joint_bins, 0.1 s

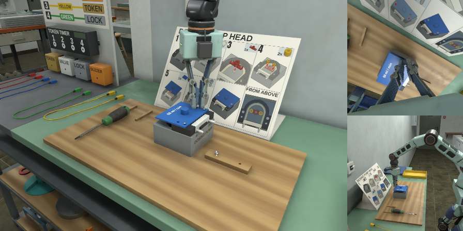R joints -4 48 -18 79 16 56 119, 617 -68 917, 0 0 -100, 69 -72 0, 9. Torso joints 377. Base. Camera 65 -375 1191, 73 51 -45, 57 -82 0

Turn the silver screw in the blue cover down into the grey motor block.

132 126 135 128 123 127 105 45 128 128 128 128
